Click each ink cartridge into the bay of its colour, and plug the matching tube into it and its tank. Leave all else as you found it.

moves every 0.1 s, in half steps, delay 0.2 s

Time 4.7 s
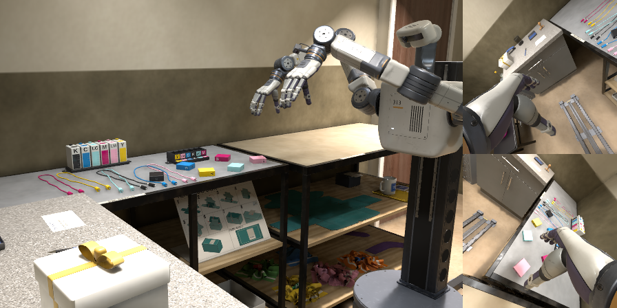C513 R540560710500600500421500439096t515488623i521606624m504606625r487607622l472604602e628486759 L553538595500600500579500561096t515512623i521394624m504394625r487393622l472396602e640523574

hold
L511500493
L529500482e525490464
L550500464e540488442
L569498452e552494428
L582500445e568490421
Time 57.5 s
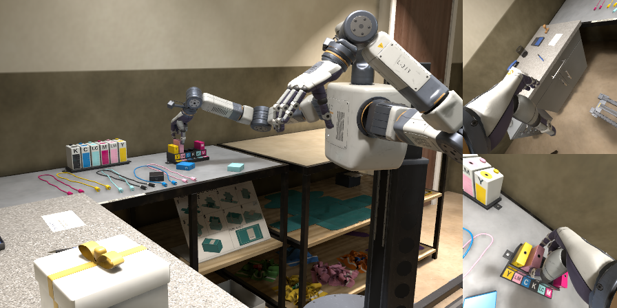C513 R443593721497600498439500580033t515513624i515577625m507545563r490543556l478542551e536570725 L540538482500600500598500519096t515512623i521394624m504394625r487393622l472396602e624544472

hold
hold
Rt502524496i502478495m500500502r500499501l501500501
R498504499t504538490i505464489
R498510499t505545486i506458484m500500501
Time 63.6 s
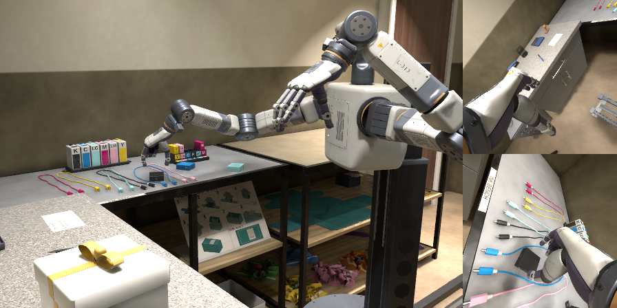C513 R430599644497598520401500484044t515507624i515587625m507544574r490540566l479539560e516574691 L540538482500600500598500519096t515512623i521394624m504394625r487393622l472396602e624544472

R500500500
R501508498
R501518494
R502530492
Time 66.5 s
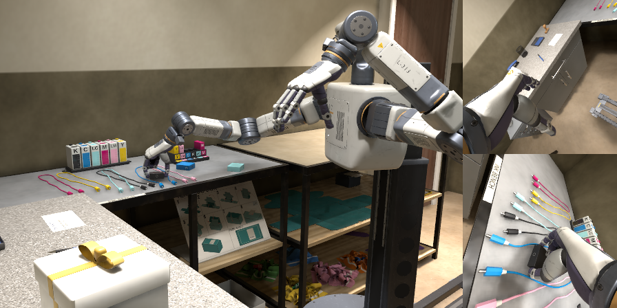C513 R430609645497598520401500484034t515512624i515579626m507544572r490540564l479539558e518577693 L540538482500600500598500519096t515512623i521394624m504394625r487393622l472396602e624544472

R496470528
R496472523
R498478512
R500484504
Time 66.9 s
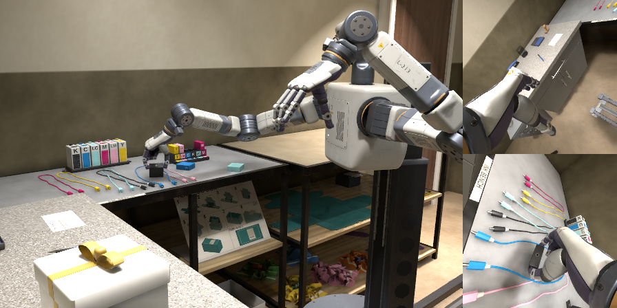C513 R429602651497598520401500484034t515512624i515579626m507544572r490540564l479539558e518574696 L540538482500600500598500519096t515512623i521394624m504394625r487393622l472396602e624544472

hold
hold
R500500500
hold
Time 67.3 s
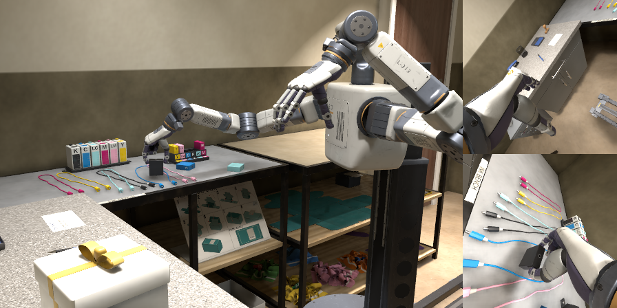C513 R429599652497598520401500484034t515512624i515579626m507544572r490540564l479539558e518573696 L540538482500600500598500519096t515512623i521394624m504394625r487393622l472396602e624544472

R500498500t500503500i500497500
R502480505498504499500t500508499i500493499m500500499r500501499l500500499
R504456514498510499500t501512499i501488499m500500497r500500497l500500498
R514444545496522500500t500512499
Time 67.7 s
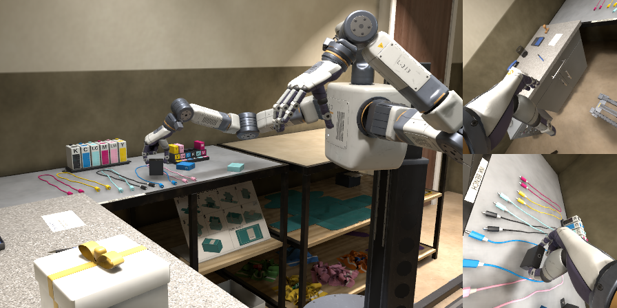C513 R429599652497598520401500484034t515512624i515579626m507544572r490540564l479539558e518572696 L540538482500600500598500519096t515512623i521394624m504394625r487393622l472396602e624544472

R527448582496534500500t500513499i501487499m500500497r500500497l501501498e515478550
R535456609494540499500i501488498m500500497r500500497l501501498
R536462615494540499500m500500497l501501498
R538468616493540501500m500500497r499500497l500500498
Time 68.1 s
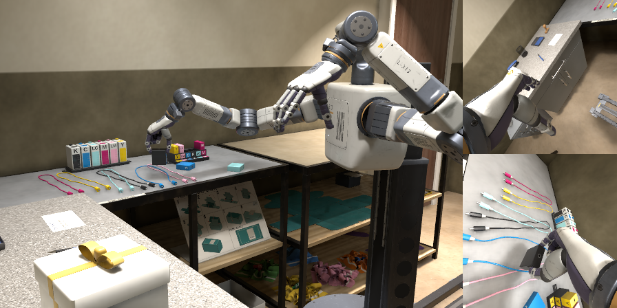C513 R433588665501599517400500503032t515514624i515578626m507544569r491540561l479540555e520568705 L540538482500600500598500519096t515512623i521394624m504394625r487393622l472396602e624544472

R539470618493542501500
R538476620493542501500m500500497l500500498
R538480620493542501500m500501498r500501498l500501498
R539486621495544502500e546484556
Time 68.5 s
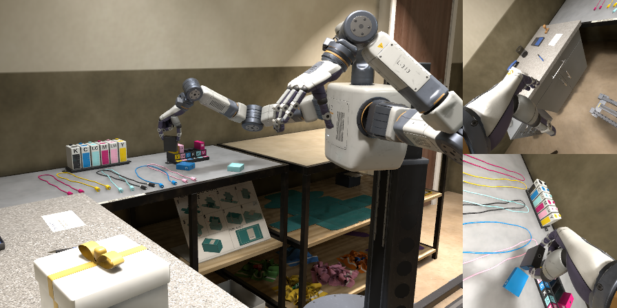C513 R441581690504599510406501534032t515514624i515578625m507544565r490540558l479540553e528566718 L540538482500600500598500519096t515512623i521394624m504394625r487393622l472396602e624544472

R540490619495544502500e547484552
R539494614494542503500m500500499r500502499
R534500602495540504500
R524510571498534503500
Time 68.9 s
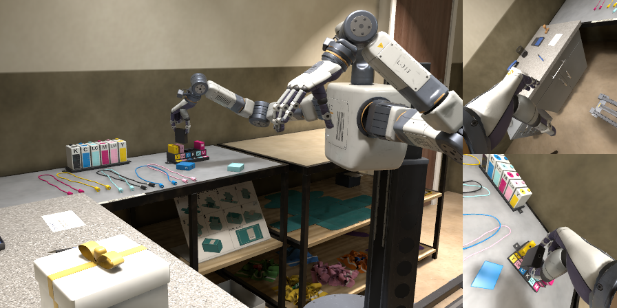C513 R449578716505600503421502562033t515514624i515578625m507545563r490541556l478541551e538564729 L540538482500600500598500519096t515512623i521394624m504394625r487393622l472396602e624544472

R512518539498528503500
R504516514499516502500
R501506503500506500500
R500500500
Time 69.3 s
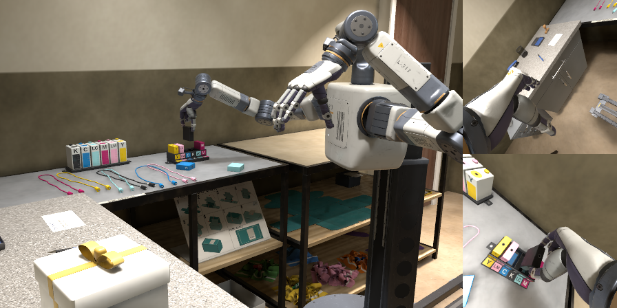C513 R453580728502600500437501577033t515514624i515578625m507545563r490543556l478541551e541564732 L540538482500600500598500519096t515512623i521394624m504394625r487393622l472396602e624544472

hold
hold
R500508500501500498500
R500518500502500497500
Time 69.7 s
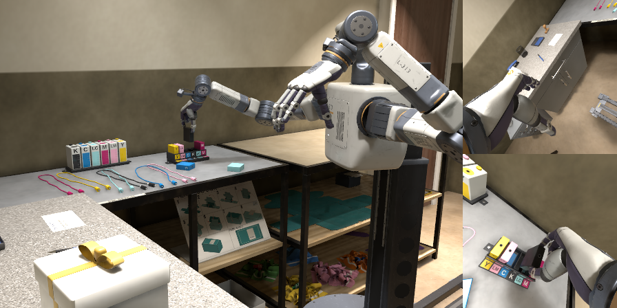C513 R454581729502600500439502579033t515514624i515578625m507545563r490543556l478541551e541564732 L540538482500600500598500519096t515512623i521394624m504394625r487393622l472396602e624544472

R500530500502500497500
R500538500502500497500
R500540500
R500538500
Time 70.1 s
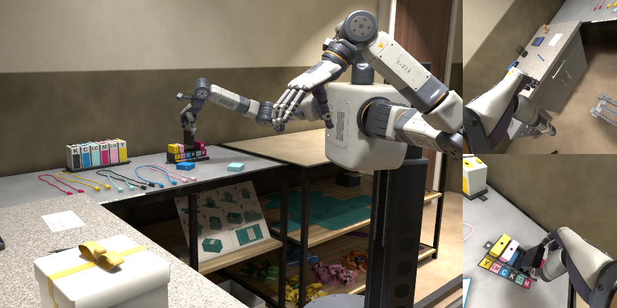C513 R454587729505600501439502579033t515514624i515578625m507545563r490543556l478541551e542566732 L540538482500600500598500519096t515512623i521394624m504394625r487393622l472396602e624544472

R500530500
R500522500
R500512500
hold
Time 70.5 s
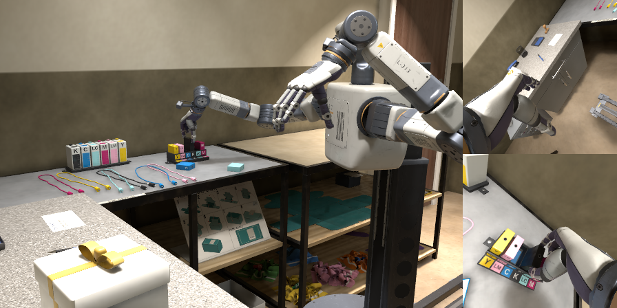C513 R454593729505600501439502579033t515514624i515578625m507545563r490543556l478541551e543568732 L540538482500600500598500519096t515512623i521394624m504394625r487393622l472396602e624544472

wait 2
Rt502517498i502484498m500500501
Rt503531493i503471493m500500502r500500501l500500501
R500510500t505544485i506458484
R500518500t505544485i506458484m500501500
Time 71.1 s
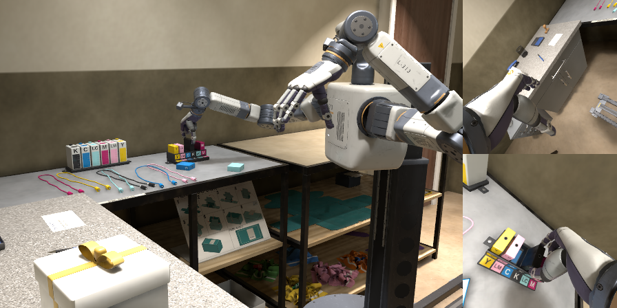C513 R454594729505600501439502579032t515514624i515577625m507545563r490543556l478541551e543568732 L540538482500600500598500519096t515512623i521394624m504394625r487393622l472396602e624544472

R499524502t505545484i507457483m500500499r499501499l500500499
R499530502
R499532502m500500499
R499536502
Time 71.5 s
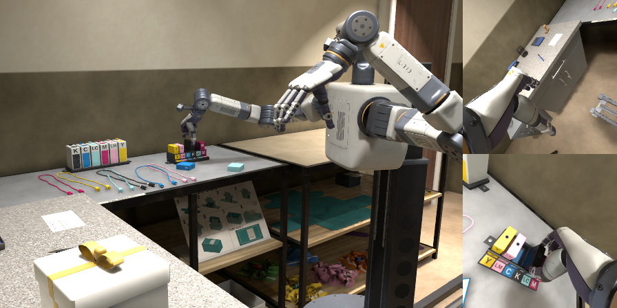C513 R454596729504600501439502579031t515515624i515577625m507545563r490543556l478541551e544569732 L540538482500600500598500519096t515512623i521394624m504394625r487393622l472396602e624544472

R496540502
R496542502
hold
hold
